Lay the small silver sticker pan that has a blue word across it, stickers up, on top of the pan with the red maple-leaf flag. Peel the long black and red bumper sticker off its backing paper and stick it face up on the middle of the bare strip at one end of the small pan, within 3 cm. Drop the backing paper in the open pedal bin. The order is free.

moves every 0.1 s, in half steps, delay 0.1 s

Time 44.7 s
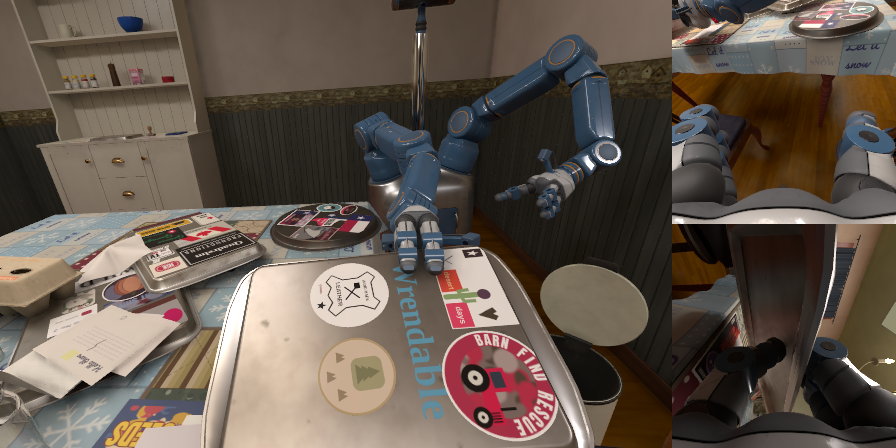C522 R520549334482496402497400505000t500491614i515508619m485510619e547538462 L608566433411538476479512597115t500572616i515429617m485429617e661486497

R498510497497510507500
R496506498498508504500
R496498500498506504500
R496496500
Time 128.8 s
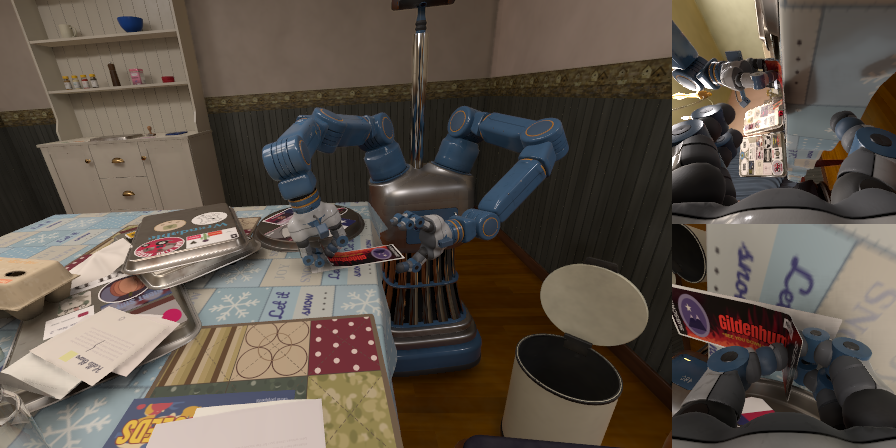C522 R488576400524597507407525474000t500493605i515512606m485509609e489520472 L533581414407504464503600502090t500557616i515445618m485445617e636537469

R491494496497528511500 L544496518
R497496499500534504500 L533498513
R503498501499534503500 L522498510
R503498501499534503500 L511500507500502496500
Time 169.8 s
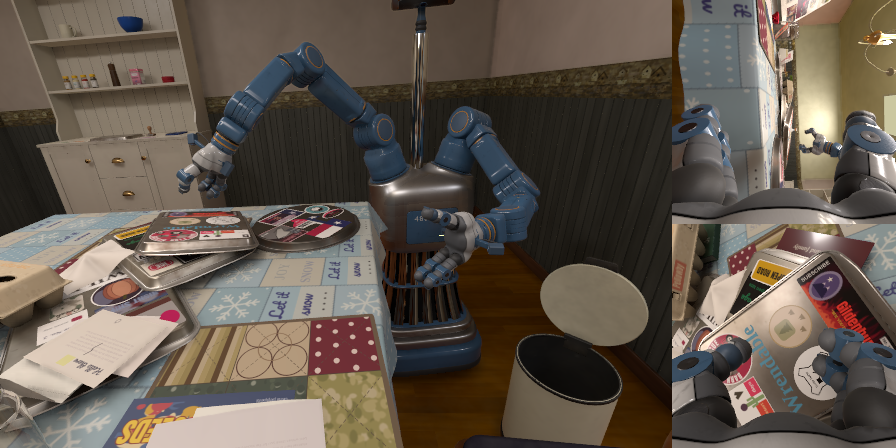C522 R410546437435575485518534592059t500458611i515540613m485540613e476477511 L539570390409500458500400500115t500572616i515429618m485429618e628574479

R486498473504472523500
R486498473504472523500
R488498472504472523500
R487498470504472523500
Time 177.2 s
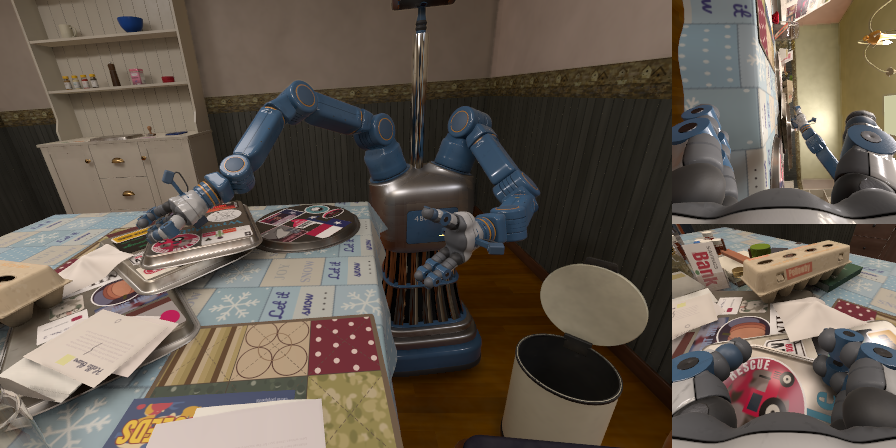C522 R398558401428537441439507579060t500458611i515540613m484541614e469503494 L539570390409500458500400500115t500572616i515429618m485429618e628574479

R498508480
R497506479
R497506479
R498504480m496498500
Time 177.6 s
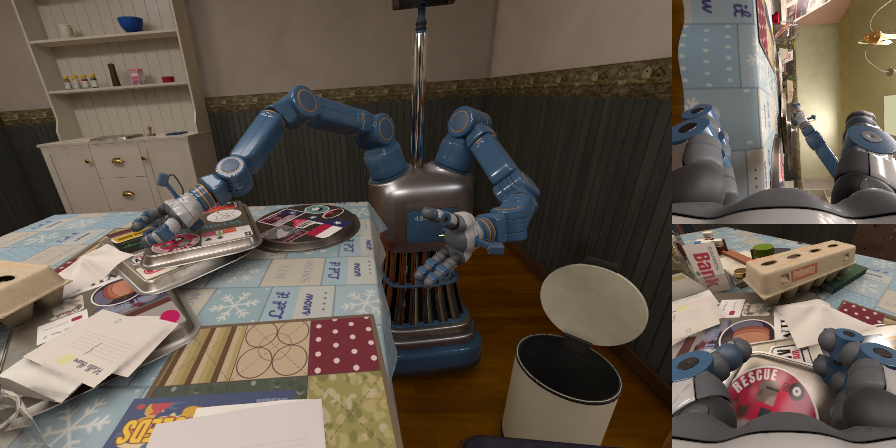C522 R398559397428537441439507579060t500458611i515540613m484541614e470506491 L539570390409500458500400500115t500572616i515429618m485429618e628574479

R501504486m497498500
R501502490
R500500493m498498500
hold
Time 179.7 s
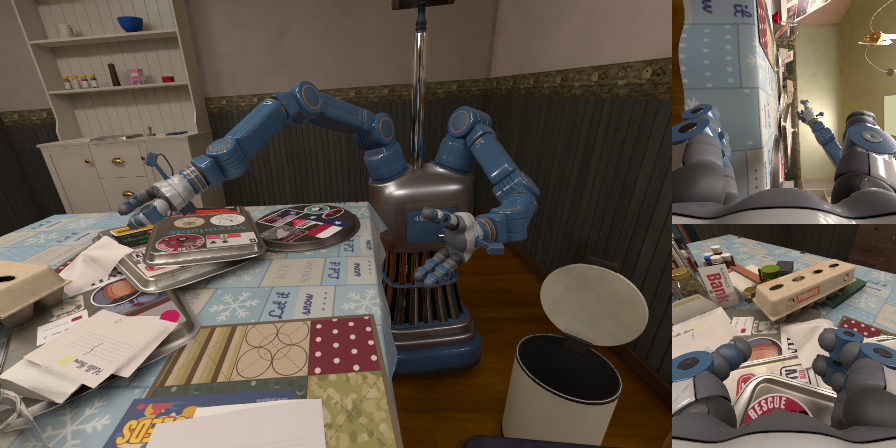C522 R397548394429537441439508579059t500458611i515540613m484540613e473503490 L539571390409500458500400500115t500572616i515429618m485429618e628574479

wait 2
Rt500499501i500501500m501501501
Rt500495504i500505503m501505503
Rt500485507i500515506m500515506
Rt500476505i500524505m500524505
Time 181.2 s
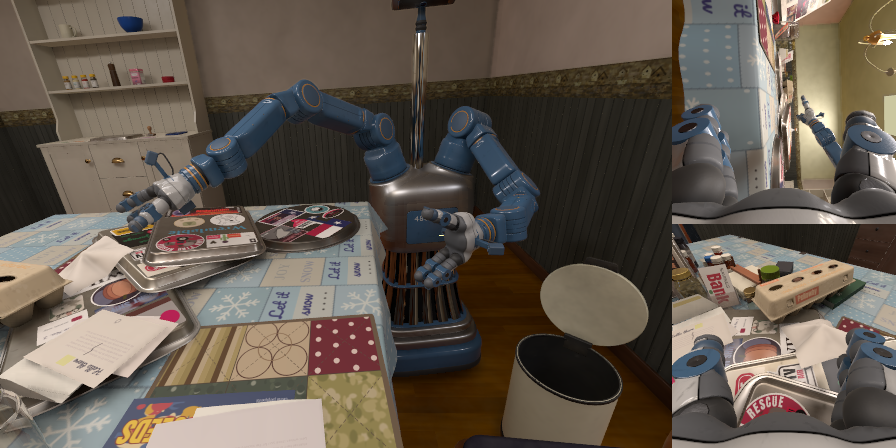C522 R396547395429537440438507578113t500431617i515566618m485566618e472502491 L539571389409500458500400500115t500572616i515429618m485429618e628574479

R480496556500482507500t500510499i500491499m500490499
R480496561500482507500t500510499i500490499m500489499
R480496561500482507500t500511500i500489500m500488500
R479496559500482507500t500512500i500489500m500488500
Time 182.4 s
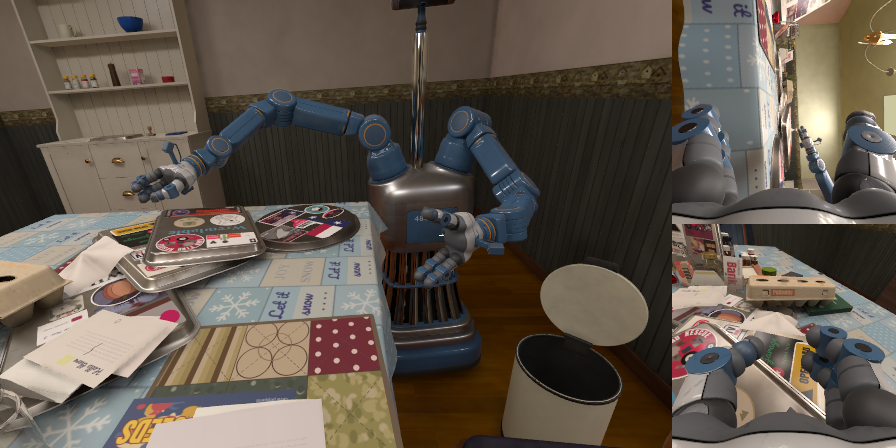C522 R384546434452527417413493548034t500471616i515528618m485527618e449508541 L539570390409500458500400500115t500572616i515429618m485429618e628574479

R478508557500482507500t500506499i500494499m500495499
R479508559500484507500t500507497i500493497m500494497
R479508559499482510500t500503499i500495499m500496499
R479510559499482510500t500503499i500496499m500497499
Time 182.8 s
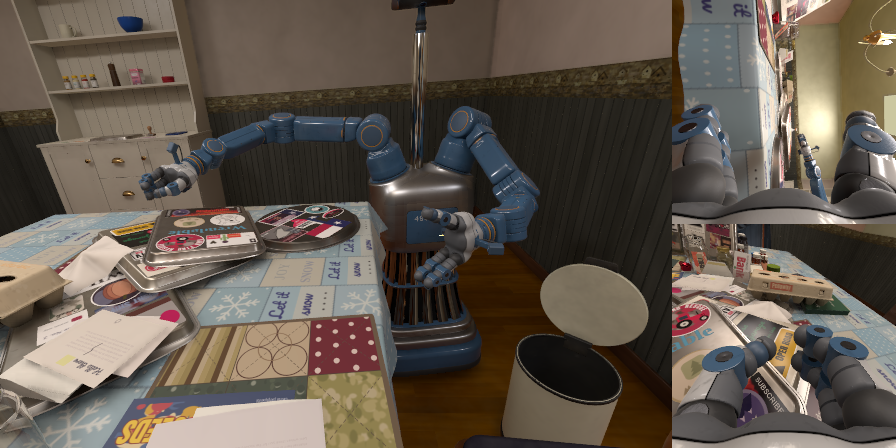C522 R379548447462525411408488536013t500482615i515518617m485518617e447526556 L539570390409500458500400500115t500572616i515429618m485429618e628574479

R479512559500482507500t500508496i500493497m500493497
R481510558500482507500t500514491i500488492m500488493
R482510555500482507500t500500501i500500501m500500501
R482516548500482507500t500499501i500500501m500501501
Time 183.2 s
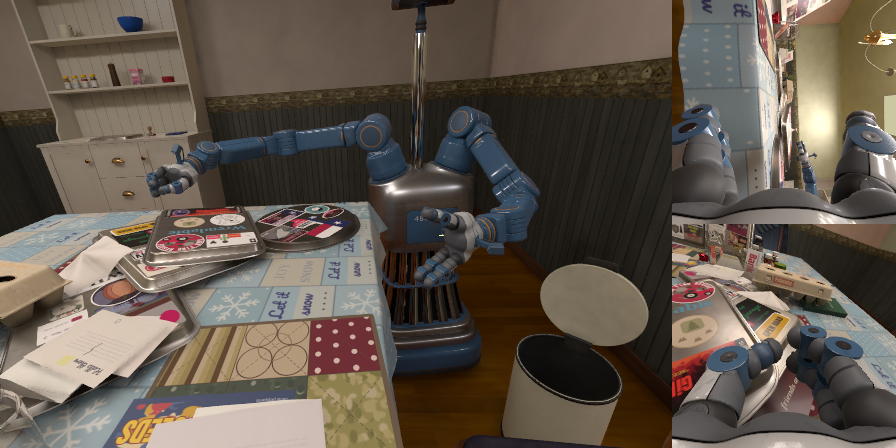C522 R375550460473522406405481523000t500490612i515510614m485511614e448540562 L539570390409500458500400500115t500572616i515429618m485429618e628574479

R485524541500484507500t500493505i500505504m500505504
R490534529t500498502i500502501m500502501
R495544519t500504498i500497498m500497498
R498554508500498500500t500499501i500501501m500501501
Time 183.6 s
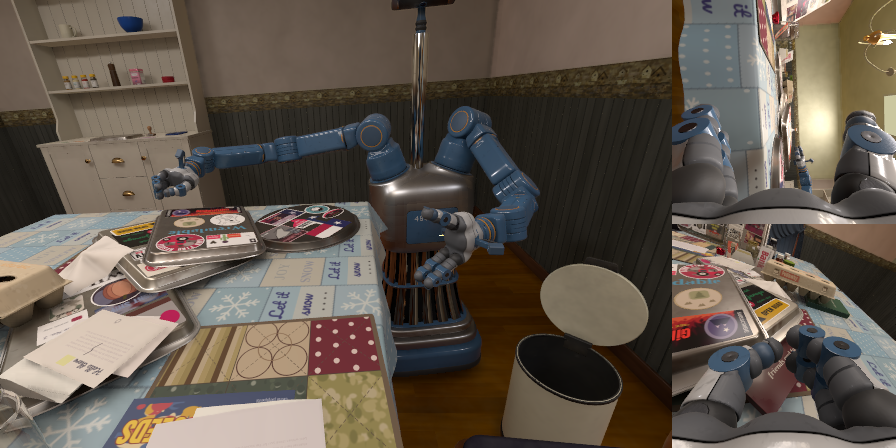C522 R371556470482521404404477513003t500487614i515512616m485513616e449545560 L539570390409500458500400500115t500572616i515429618m485429618e628574479

R499556503t500502499i500498499m500498499
R500546500500500500500t500504497i500496498m500496498
R500528500t500497502i500502501m500501501
R500512500t500498501i500501501m500502501
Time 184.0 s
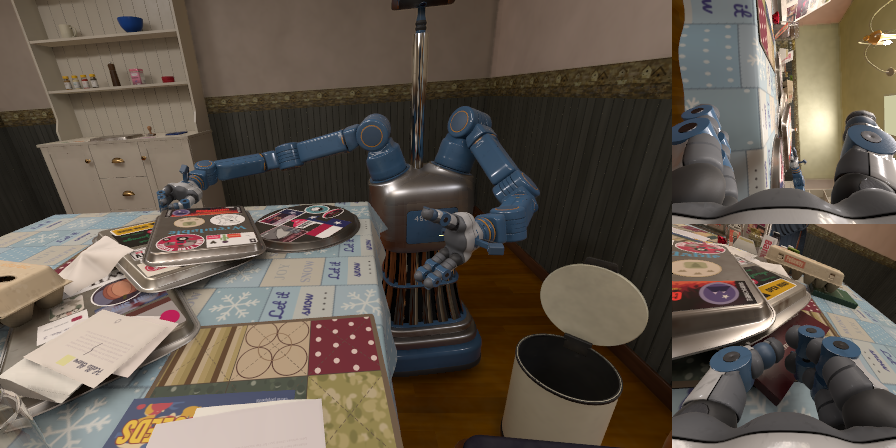C522 R371567471482521404404477513000t500490613i515510615m485511615e450552558 L539571390409500458500400500115t500572616i515429618m485429618e628574479

R500504500t500500501i500500501m500501500
R500500500t500503498i500498499m500498499
Rt500503499
Rt500496502i500503501m500502502
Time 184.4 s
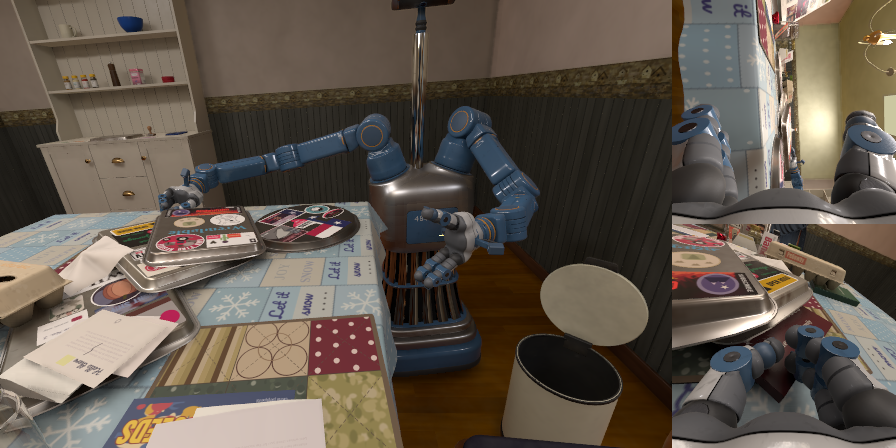C522 R371569471482521404404477513000t500489614i515510616m485511615e450553558 L539570390409500458500400500115t500572616i515429618m485429618e628574479

R502500499
R502500496
R502502496m500501501
R501504495t500499501i500501501
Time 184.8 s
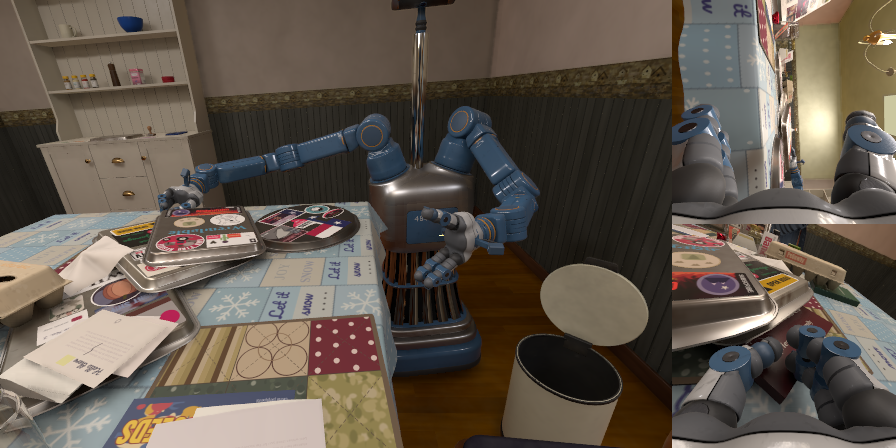C522 R371569470482521404404477513003t500486615i515512616m485513617e450553558 L539570390409500458500400500115t500572616i515429618m485429618e628574479

R501506497
R502506499
R501506502
R500506500
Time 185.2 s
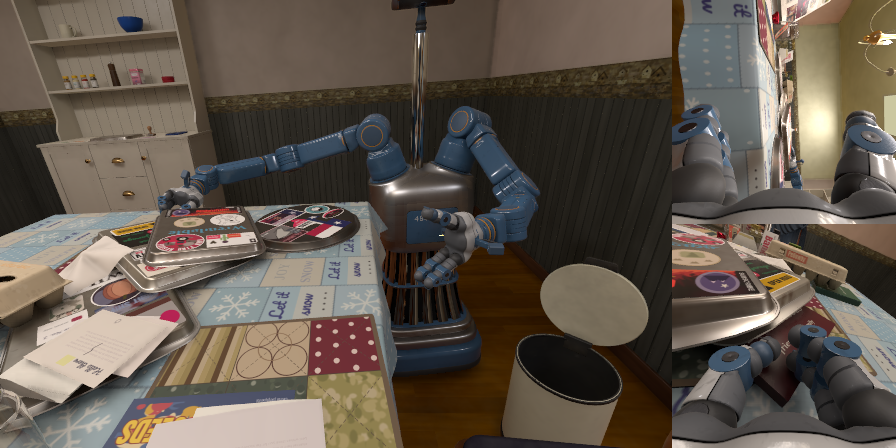C522 R372570470482521404404477513005t500485616i515513617m485513617e450553557 L539570390409500458500400500115t500572616i515429618m485429618e628574479

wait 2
Rm497499500
R500504500
R500506500m496499500
R500508500
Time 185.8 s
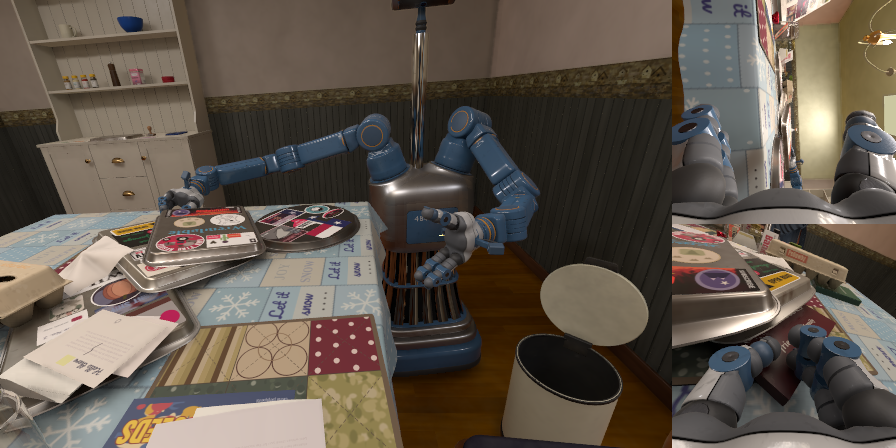C522 R372571470482521404404476513005t500485616i515513617m487513618e450554557 L539570390409500458500400500115t500572616i515429618m485429618e628574479

R500508500
R502508499
R504508500
R508508502m494499499
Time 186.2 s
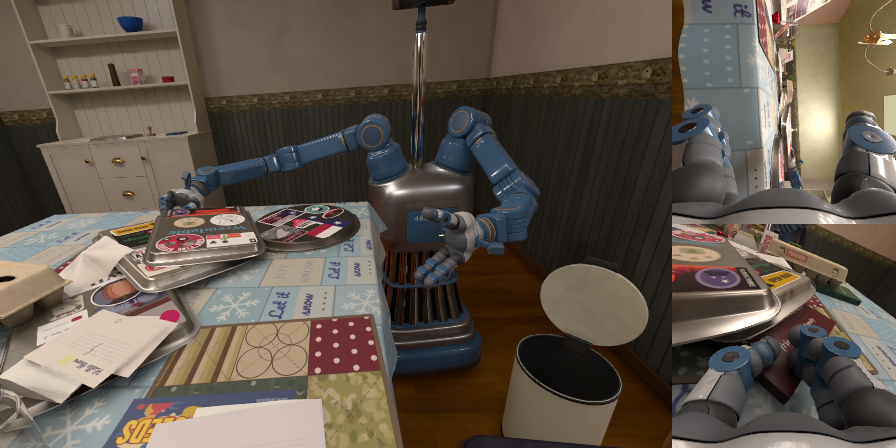C522 R372571470482521404404476513005t500485616i515513617m488514618e450554557 L539570390409500458500400500115t500572616i515429618m485429618e628574479

R512508504m493498499
R516506507m493496498
R517506509m492494497
R517506509
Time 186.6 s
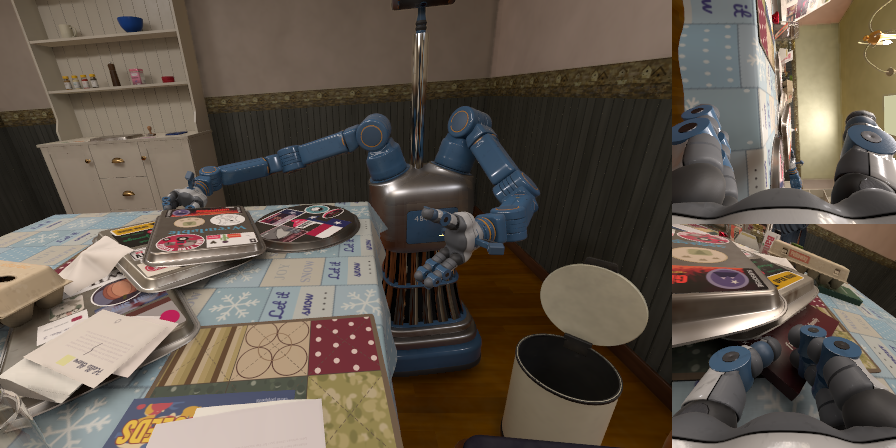C522 R374571471482521404404476513007t500486616i515513617m488517619e451555561 L539570390409500458500400500115t500572616i515429618m485429618e628574479

R517506509m492493496
R517506509m491492496
R517506509m491492495
R517508509m490491495
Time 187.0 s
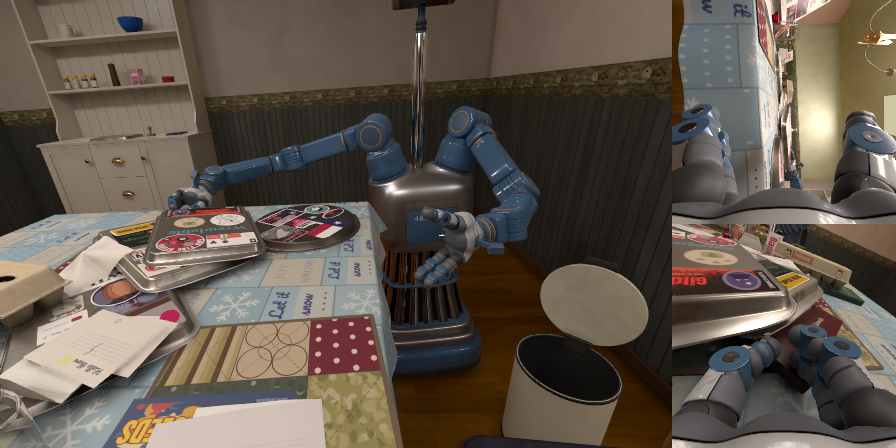C522 R378571472482520404404476513006t500486616i515513617m488516619e452555566 L539570390409500458500400500115t500572616i515429618m485429618e628574479

R517508509m490491495
R516508507m490491495
R513508506m489490494
R510508505
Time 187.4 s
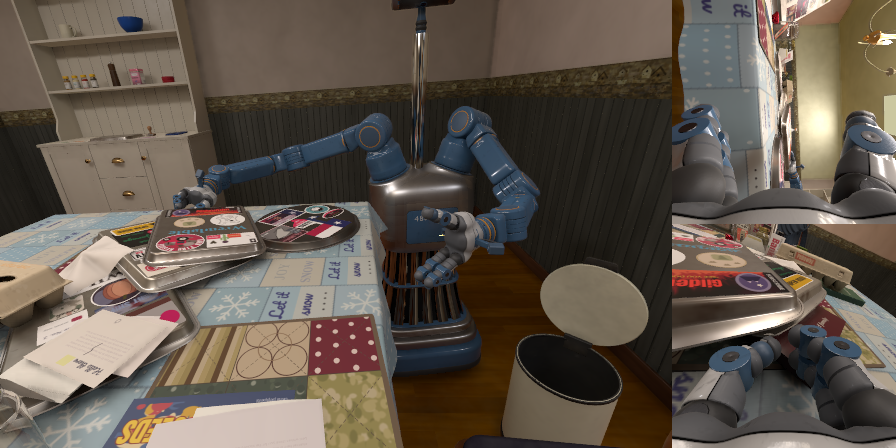C522 R381571474482520404404476513006t500486616i515513617m487515618e454555570 L539570390409500458500400500115t500572616i515429618m485429618e628574479

Rm488490494
R503510501
hold
Rm487490494
R501508502t500497500i500503500m487493494
R499500505t500492500i500508500m487499494
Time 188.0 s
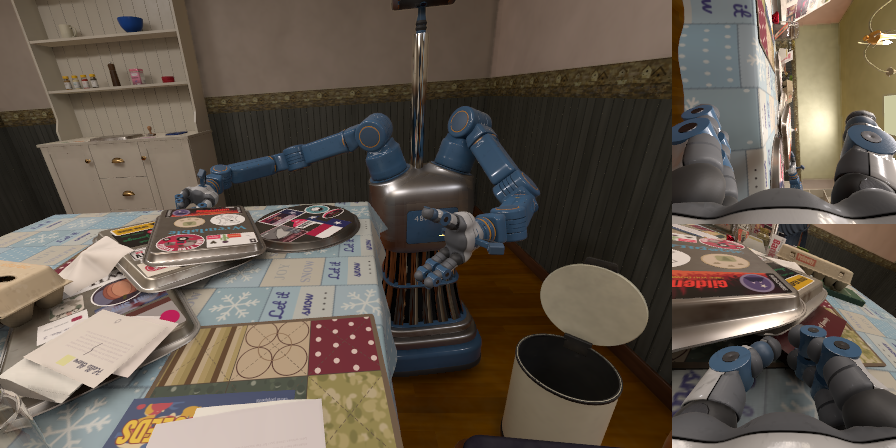C522 R382571474482520404404476513005t500486616i515513617m487514618e454555571 L539570390409500458500400500115t500572616i515429618m485429618e628574479

R496490512t500486500i500514500m486506495
R486482520501508490500t500483500i500518500m488514496
R478468522499514482500t500481500i500518500m503520502
R475470517498516478500t500481500i500518500m507525504
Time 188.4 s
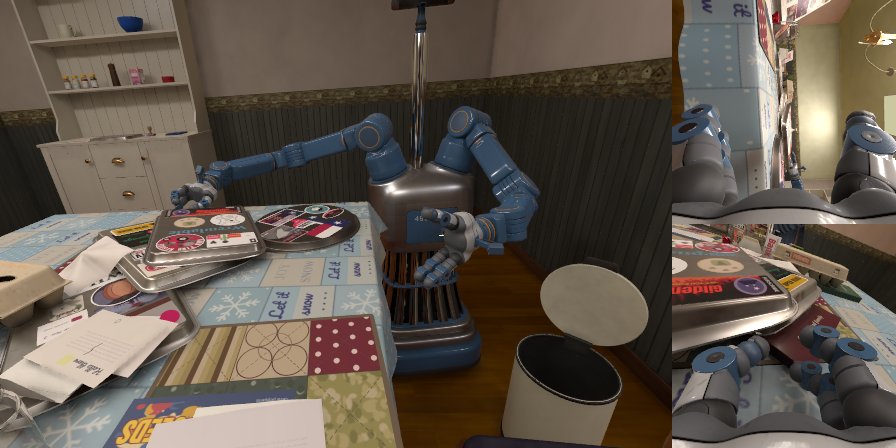C522 R380568477479521405403481517029t500472616i515526617m474520613e454553573 L539570390409500458500400500115t500572616i515429618m485429618e628574479

R474480511497518476500i500515500m507520504
R477488500497522476500m506514502
R478492490497522476500m505507501e491474493
R479494485496520474500e489474486
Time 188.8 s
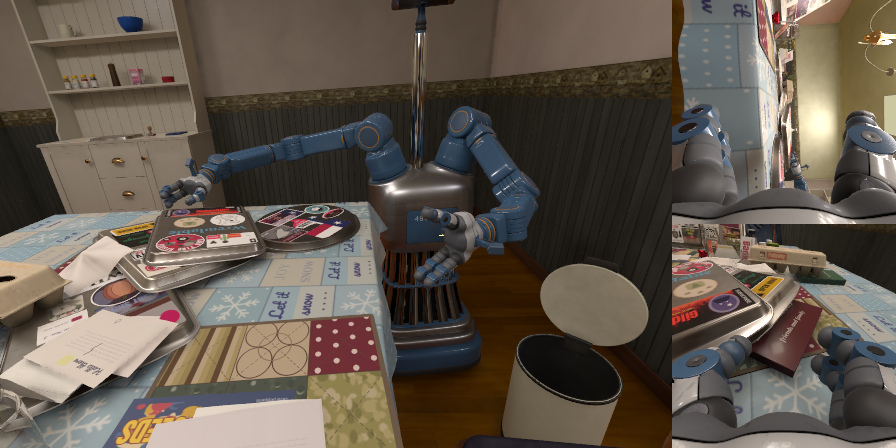C522 R374564478470524408405499531062t500457616i515541617m483541617e453546575 L539570390409500458500400500115t500572616i515429618m485429618e628574479

R479494485498520473500e492468486
R479494485498522473500t500499500e490460483
R478494483497522476500e489456478
R478496483497520476500
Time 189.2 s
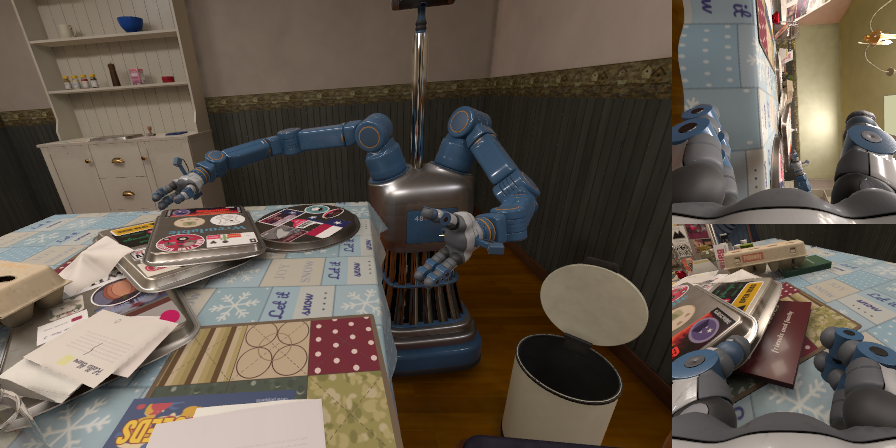C522 R370563475461529413413519546065t500455616i515543617m485543618e451539571 L539570390409500458500400500115t500572616i515429618m485429618e628574479

R479496485498520473500
R479494485498522473500
R479494485499522475500
R479494485497520476500
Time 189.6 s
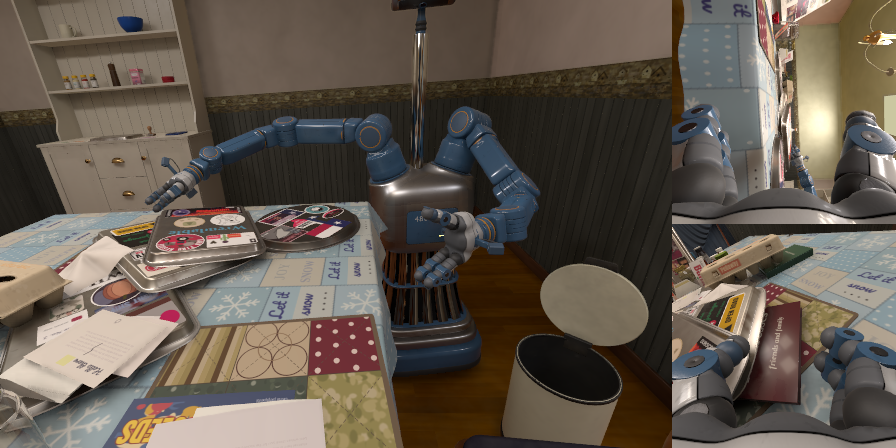C522 R365562471454536419427536558065t500455616i515543617m485543618e449528564 L539570390409500458500400500115t500572616i515429618m485429618e628574479

R477494486496520474500
R477496486498522473500
R479494485499522475500
R479494485499522475500
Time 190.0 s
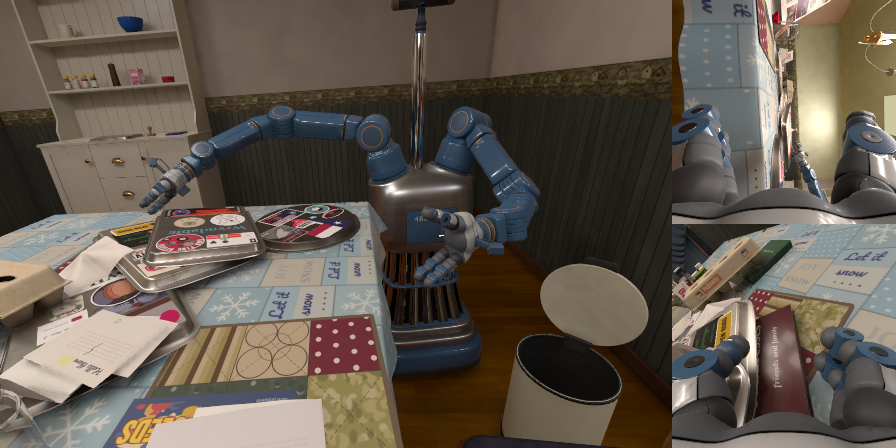C522 R360561468449544426446550567065t500455616i515543617m485543618e448519554 L539570390409500458500400500115t500572616i515429618m485429618e628574479

R479496485498520473500
R479494485496520474500
R479496485497520476500
R486508485499516482500
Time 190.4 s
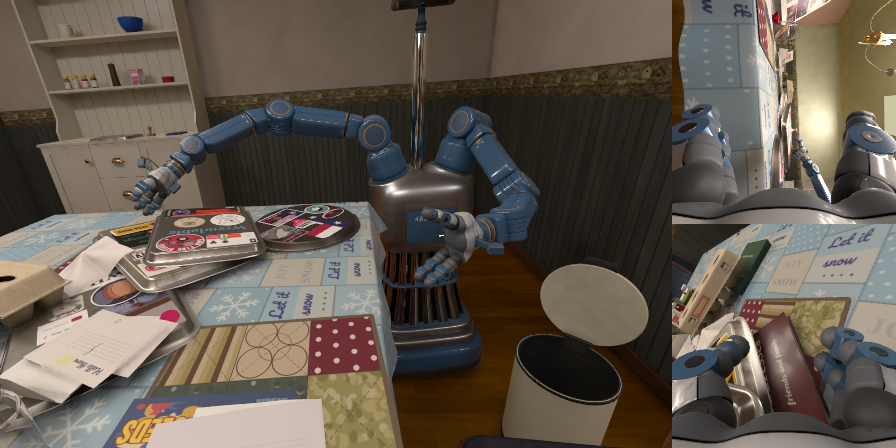C522 R355560464448552433468561573065t500455616i515543617m485543618e448514541 L539570390409500458500400500115t500572616i515429618m485429618e628574479

R495520484500510488500
R500524488
R503520493
R502512499
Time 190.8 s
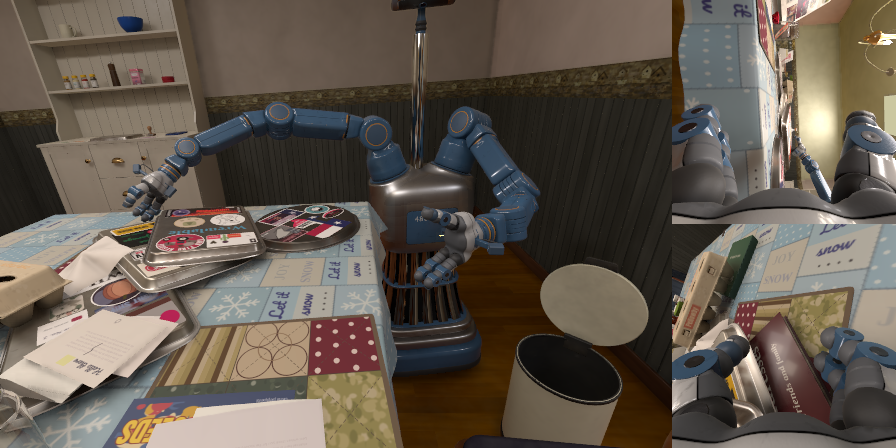C522 R354564461448556436477563574065t500455616i515543617m485543618e448517533 L539571390409500458500400500115t500572616i515429618m485429618e628574479

hold
hold
hold
R501502497
R500504496
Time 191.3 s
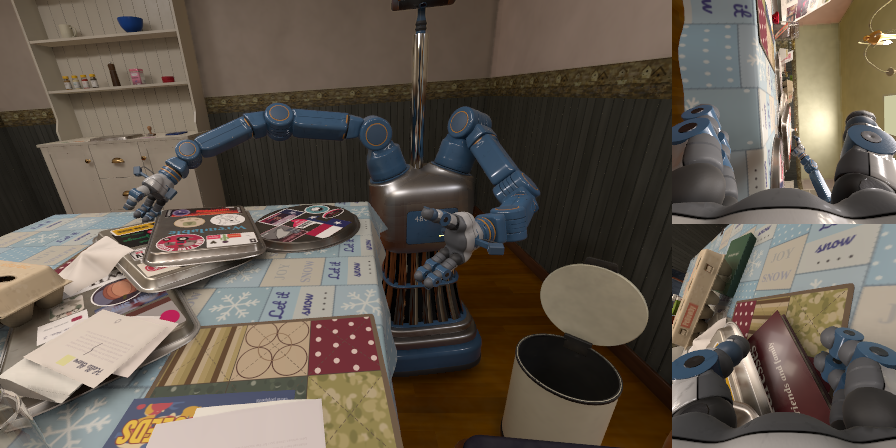C522 R354565461448556436477563574065t500455616i515543617m485543618e448517533 L539570390409500458500400500115t500572616i515429618m485429618e628574479

R501508495
R503508493
R505506492
R509502492
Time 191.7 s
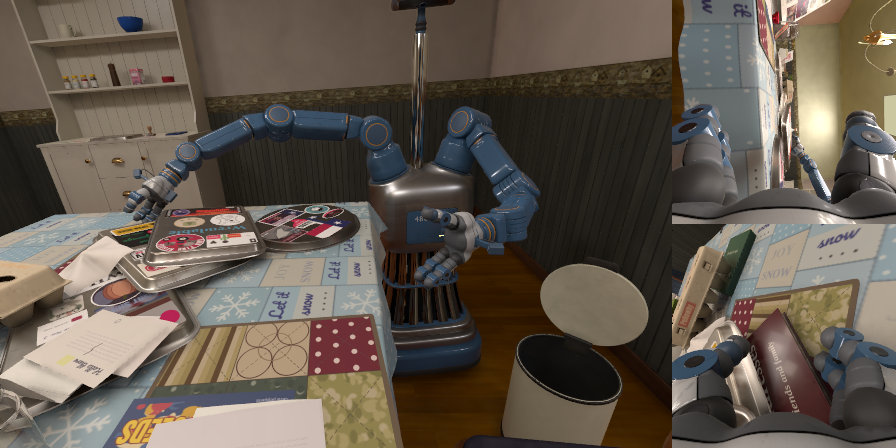C522 R354566459447556436477563574065t500455616i515543617m485543618e448518532 L539570390409500458500400500115t500572616i515429618m485429618e628574479

R511500496
R513498499
R514500501
R515500502m498500499
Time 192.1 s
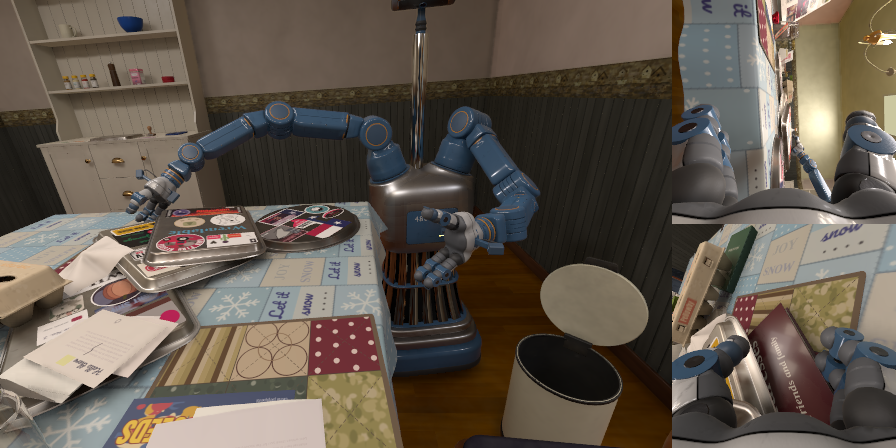C522 R357567458447556436477563574066t500455616i515543617m486544618e448516533 L539570390409500458500400500115t500572616i515429618m485429618e628574479

R515498502
R515498502
R515498502m498498499
R514498501m498498500
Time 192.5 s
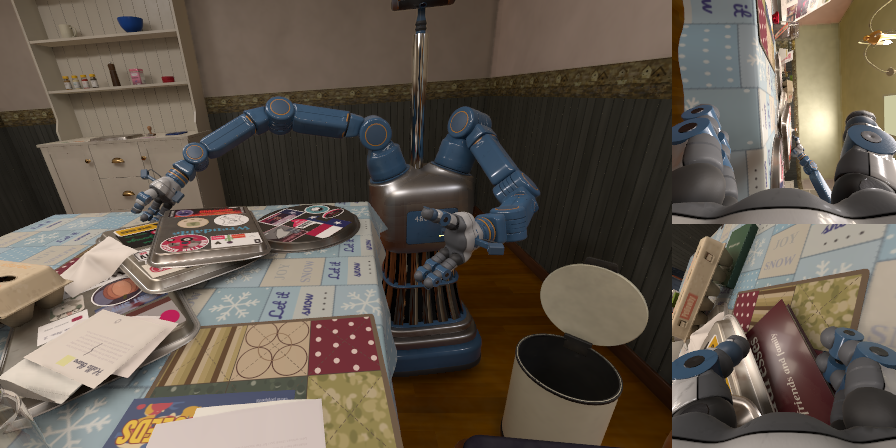C522 R360567459447556436477563574066t500455616i515543617m486545617e449512536 L539570390409500458500400500115t500572616i515429618m485429618e628574479

R515500502
R514500503m498498500
R514498503m498497500
R515498502
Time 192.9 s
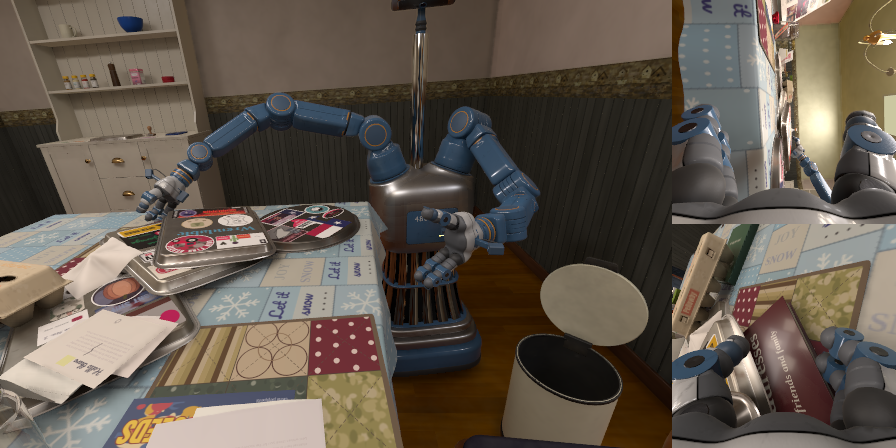C522 R363567459447556436477563574066t500455616i515543617m485545617e449509538 L539570390409500458500400500115t500572616i515429618m485429618e628574479

R513498502
R508498502
hold
hold
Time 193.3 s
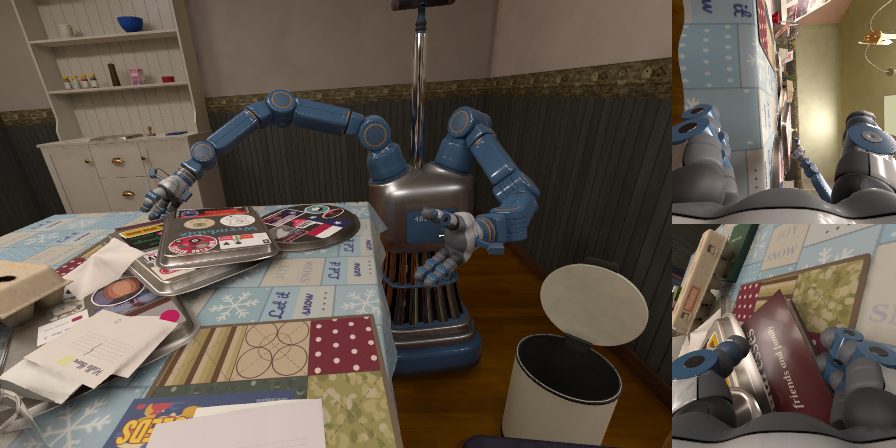C522 R365567460447556436477563574066t500455616i515543617m484544617e450507539 L539570390409500458500400500115t500572616i515429618m485429618e628574479

hold
R495488508
R491474517m500498500
R507458519501500502500m500498500
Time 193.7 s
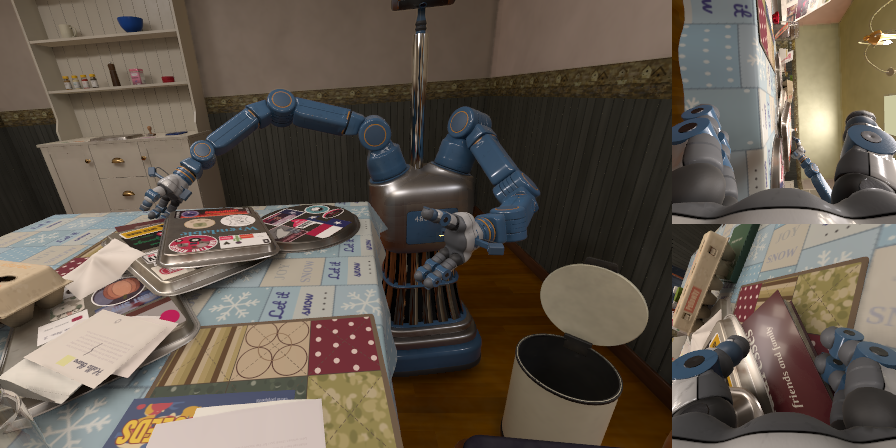C522 R365565461447556436477563574065t500455616i515543617m484543617e450507539 L539571390409500458500400500115t500572616i515429618m485429618e628574479

R529448518505500504500m501500500
R545450513509498507500m501501500
R556466511512496509500
R565484508515496510500
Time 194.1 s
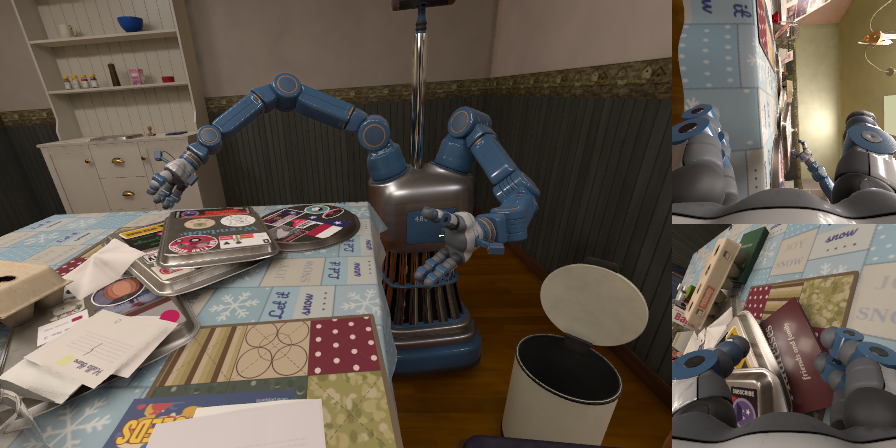C522 R372555464446557438474558577065t500455616i515543617m484543617e455495542 L539570390409500458500400500115t500572616i515429618m485429618e628574479

R571492506519496512500
R575494504519494512500
R575494504517494513500
R573496505517496513500
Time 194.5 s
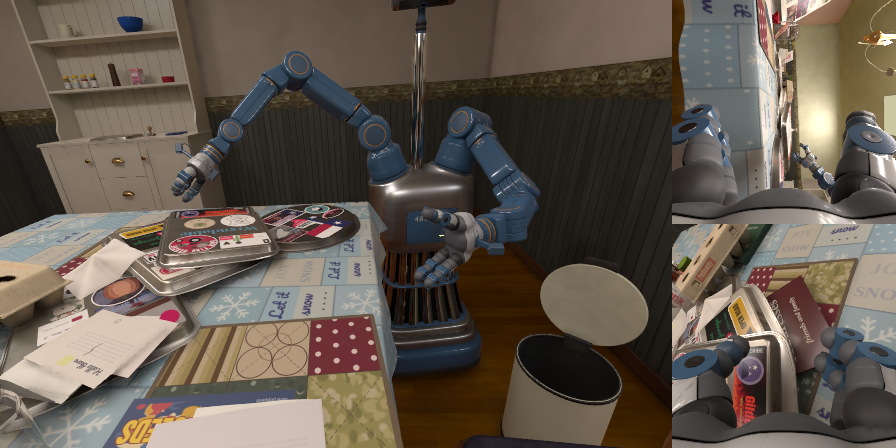C522 R386553465443560443467547582065t500455616i515543617m485543617e465479540 L539571389409500458500400500115t500572616i515429618m485429618e628574479

R575496504519496512500
R575494504520494514500
R573494505520494514500
R571494506517496513500
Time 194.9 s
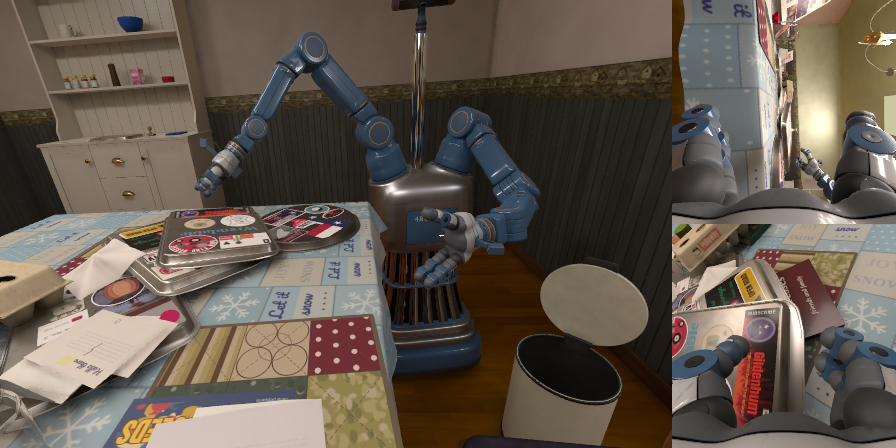C522 R405552466438561450459529586065t500455616i515543617m485543617e478467532 L539571390409500458500400500115t500572616i515429618m485429618e628574479

R573496505517496513500
R573500501519496512500
R571506495518496510500
R568514485516496511500
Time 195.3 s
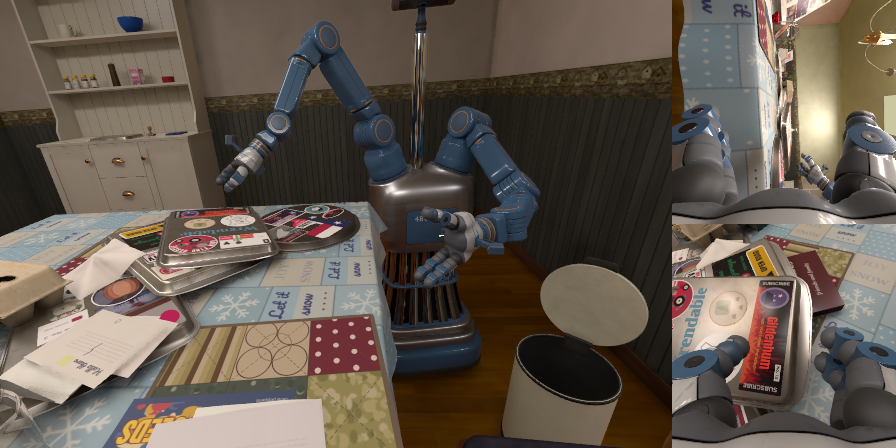C522 R421551466434561456454513588065t500455616i515543617m485543617e488461531 L539570390409500458500400500115t500572616i515429618m485429618e628574479

R566520477515496510500
R566522474515496510500
R565522473513496511500
R565522473513496511500
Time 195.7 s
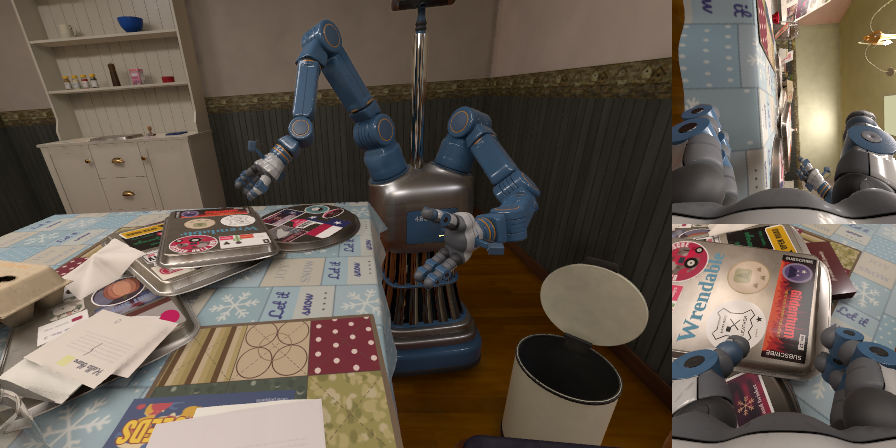C522 R436556461430560462451498587065t500455616i515543617m485543617e489461527 L539571390409500458500400500115t500572616i515429618m485429618e628574479

R562524472512496509500
R550532470511496507500e494520448
R530540473508498505500
R513540478
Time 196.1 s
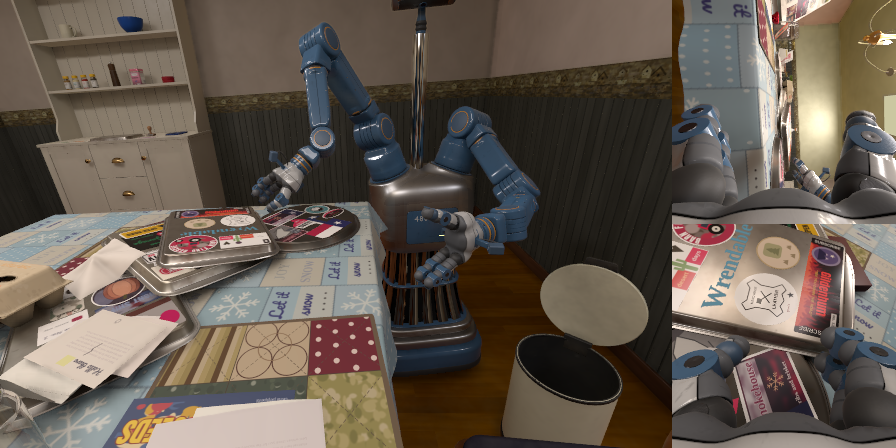C522 R447561456427559465449488585065t500455616i515543617m485543617e488465518 L539570390409500458500400500115t500572616i515429618m485429618e628574479

R500532488
R497516495
hold
hold
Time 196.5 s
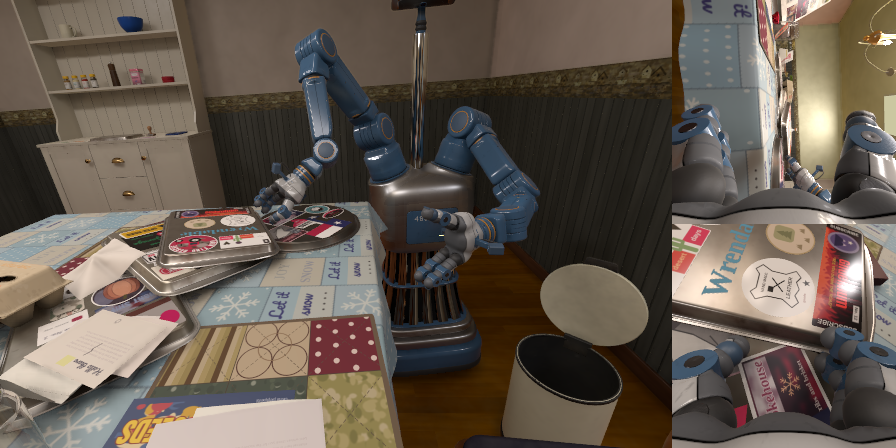C522 R449568452427559465449486585065t500455616i515543617m485543617e485469510 L539571390409500458500400500115t500572616i515429618m485429618e628574479

R497500499
R493502497501500502500
R488502496
R485502495
R485502495500498500500
